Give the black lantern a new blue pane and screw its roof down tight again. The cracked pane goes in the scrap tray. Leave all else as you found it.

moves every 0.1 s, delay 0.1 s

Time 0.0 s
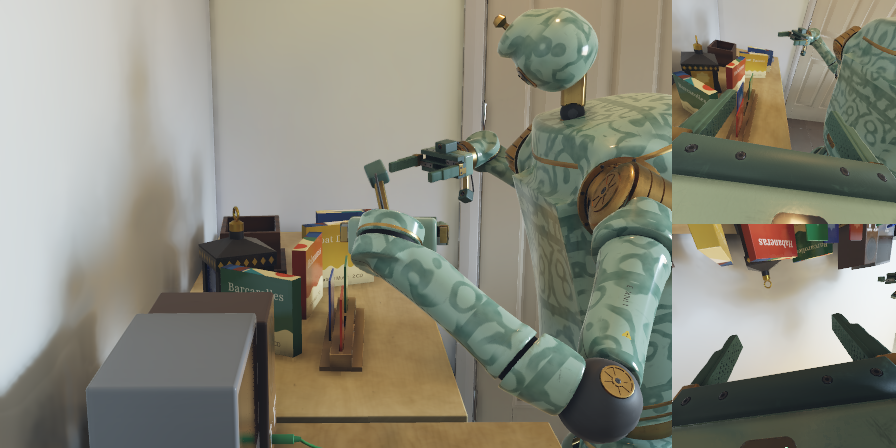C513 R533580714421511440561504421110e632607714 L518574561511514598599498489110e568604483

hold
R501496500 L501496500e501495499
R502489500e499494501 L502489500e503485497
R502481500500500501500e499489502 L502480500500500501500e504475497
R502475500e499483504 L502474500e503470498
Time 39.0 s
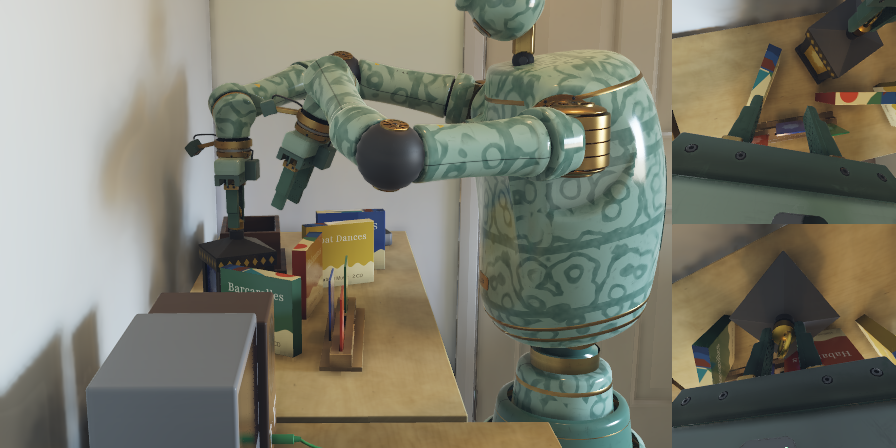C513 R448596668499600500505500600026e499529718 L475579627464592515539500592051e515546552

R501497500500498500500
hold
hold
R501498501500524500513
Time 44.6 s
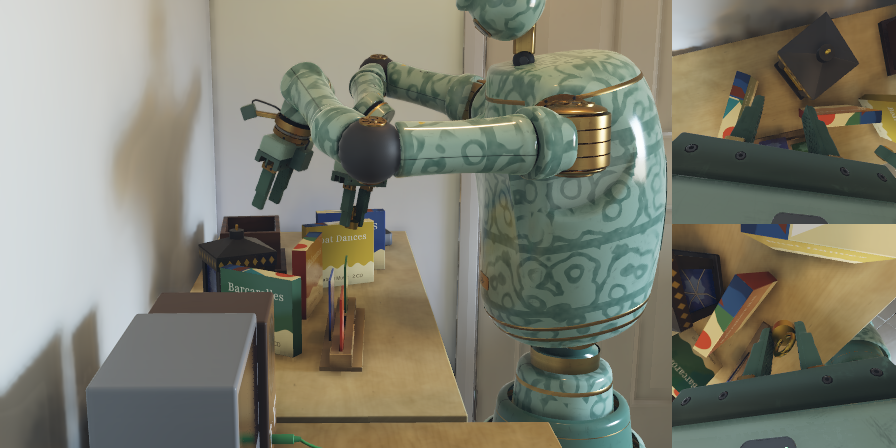C513 R504603690484599496574515565027e520534762 L464583645465592517545500590048e508547570

R510544503502510489500 L482505531500504501500
R503548500501505494500 L483505529500504501500
R502549500 L485504527
R501539500 L489503520
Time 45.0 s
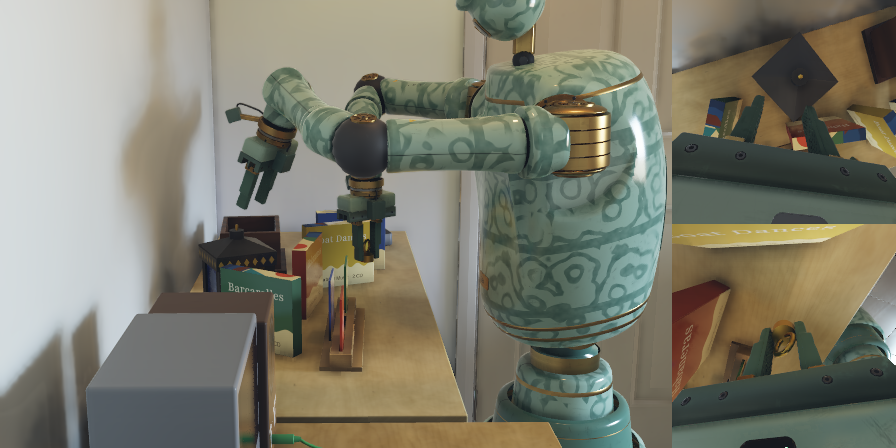C513 R510622692500600500585500552027e517545760 L457586658467592519550500587048e507547584

R501529500500500501500 L492501514
R500519500 L496500507501501501500
R500512499
R500506499
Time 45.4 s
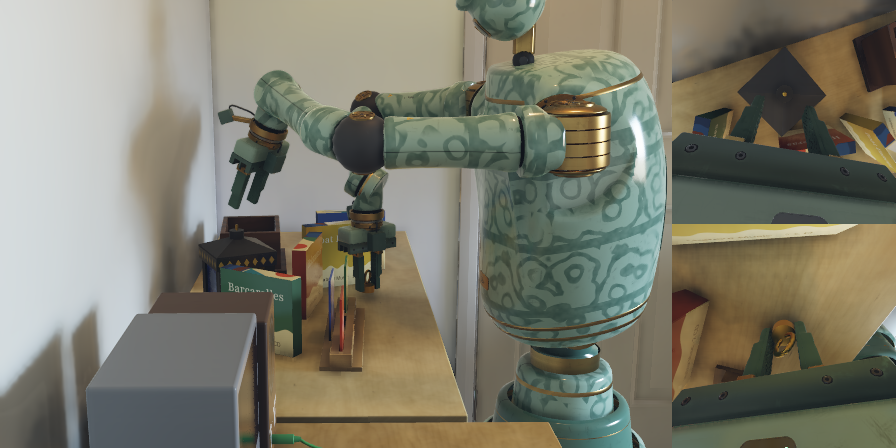C513 R510636692500600500585500552027e515553758 L453587665467592520551500586048e507548592

hold
hold
hold
hold
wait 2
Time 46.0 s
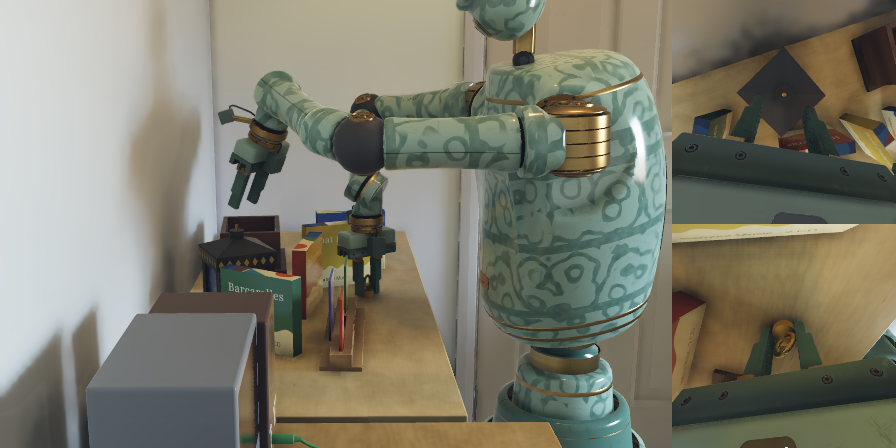C513 R510638692500600500585500552027e515554758 L453587665466592521551500586048e507548591

R500499500 L500498500
hold
L501499500
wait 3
R500500499
hold
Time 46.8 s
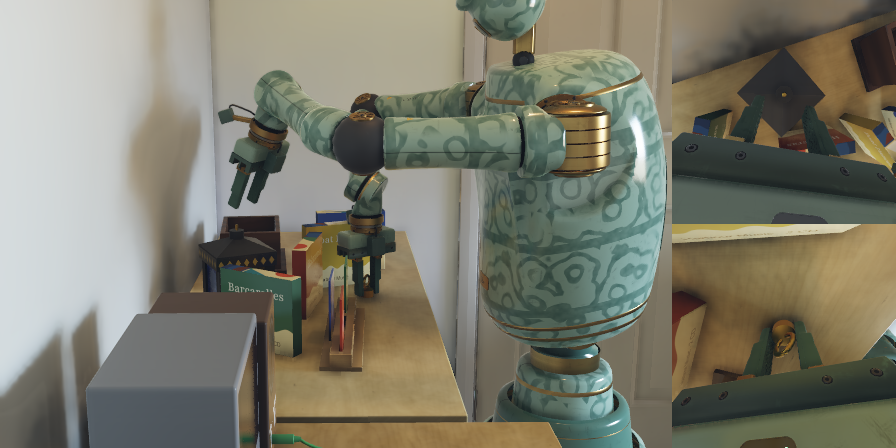C513 R510638692500600500585500552027e515554758 L453586665466592521551500586048e507548591

R500501500
hold
R501501500
R501502500
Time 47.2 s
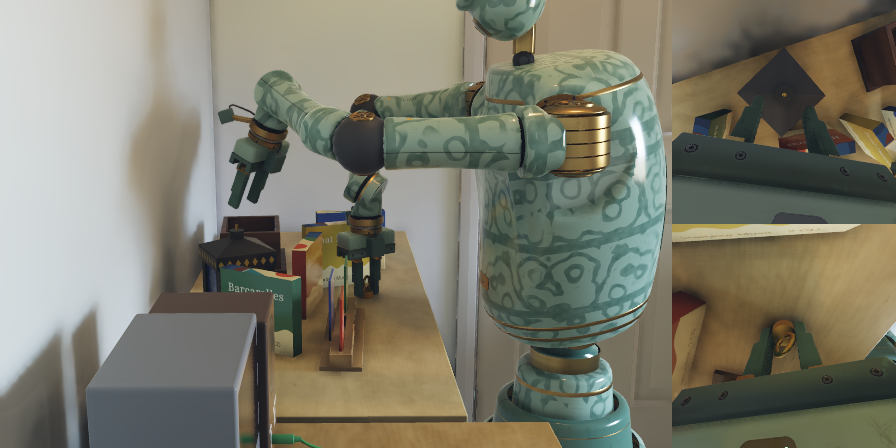C513 R510639692500600500585500552027e515554758 L453586665466592521551500586048e507548591

R500499500
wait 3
R501499500
hold
R501500500500500500519 L500502500
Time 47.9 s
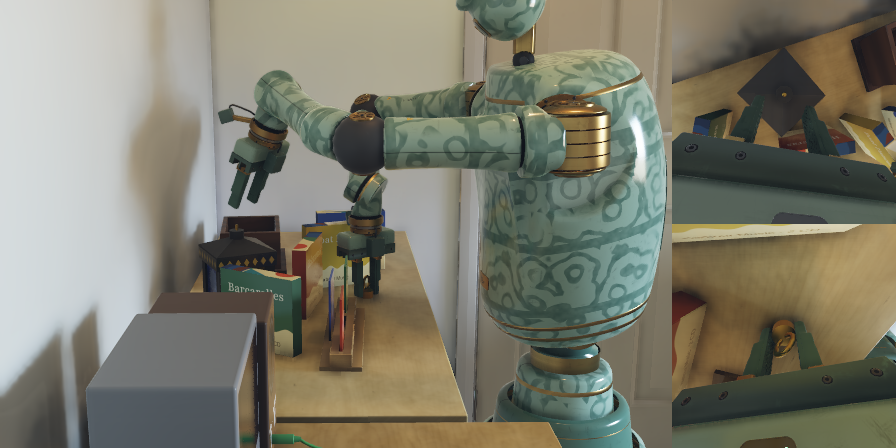C513 R510638692500600500585500552027e515554758 L453586665466592521551500586048e507548591

L500513501
R501496500 L499524503499500500500
R500485500 L496529505
R500472500500501500500 L493526506
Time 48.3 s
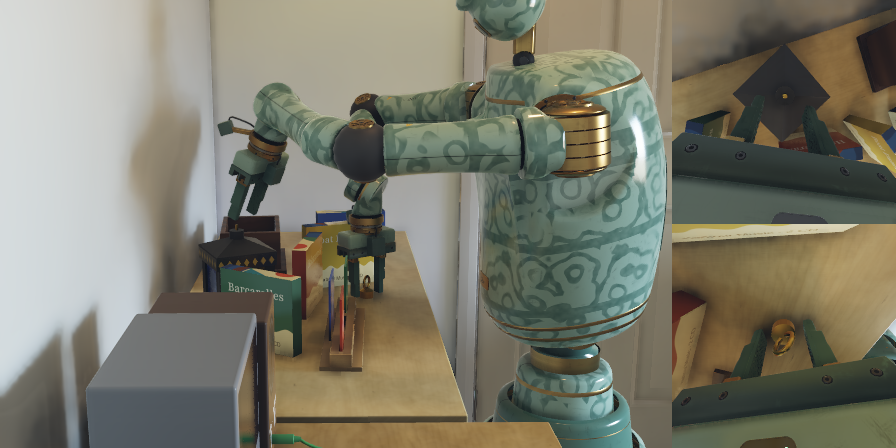C513 R510637692500600500585500552046e515554758 L452593666466592520551500586048e507551592

R499459501500505501500 L494521504
R497451502500511501500 L496513502500500500471
R493451503500521502500 L498506501
R489454505499528503500
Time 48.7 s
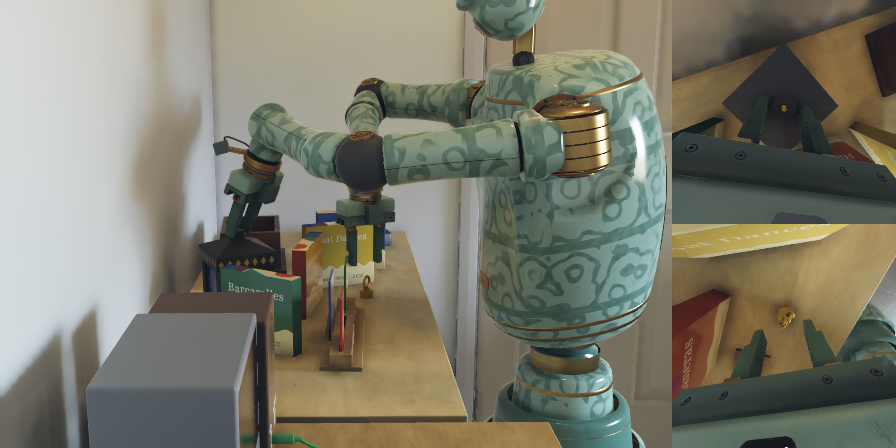C513 R508619692498600500591502542046e517546761 L450601667467592520551500586026e508555596

R484457507499531503500
R482461508498529503500
R484468507499521502500 L500500500500500500493
R488477505499512501500
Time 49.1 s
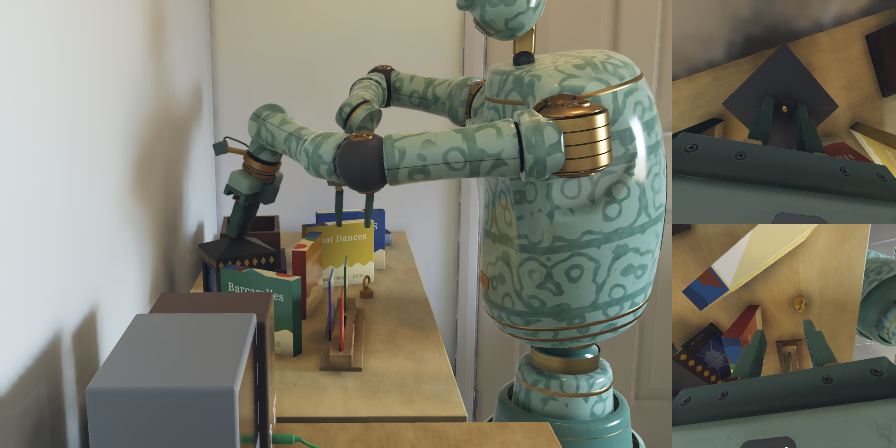C513 R501600696493600499600507498046e523538766 L450601667467592520551500586025e508556596

R493488503
hold
hold
hold
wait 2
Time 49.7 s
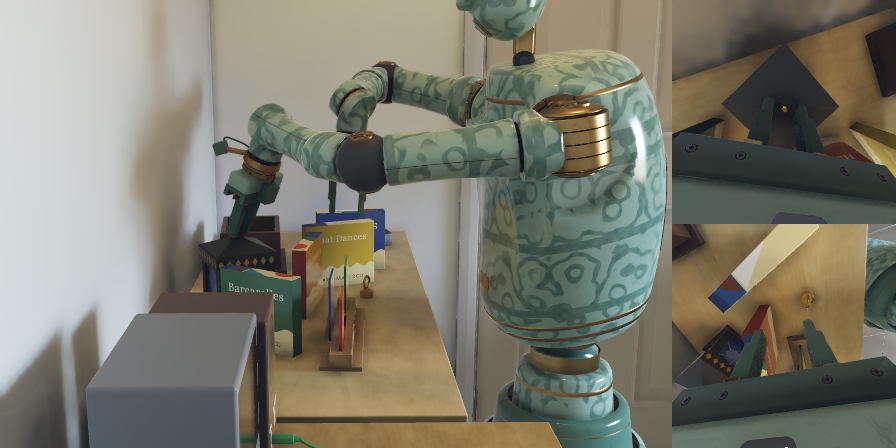C513 R500597696493600498600507494046e524537767 L450601667467592520551500586025e508556596

hold
R500500500
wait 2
L500499500
L500491500
L500481500
L501469501
L501461499
